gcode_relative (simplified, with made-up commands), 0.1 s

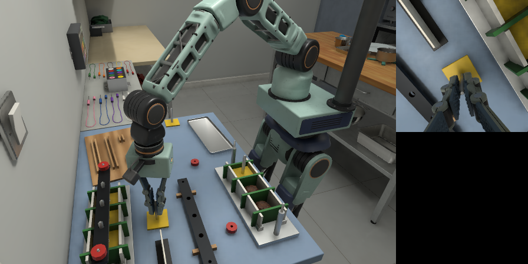R 573 267 56, 0 1 -100, 93 -37 0, 9. Base. Camera 615 760 586, -25 -81 -53, -96 30 1

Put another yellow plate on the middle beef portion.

G91 G1 X-2.9 Y0.0 Z10.8 A0.0 B0.0 C-1.0 S0.0
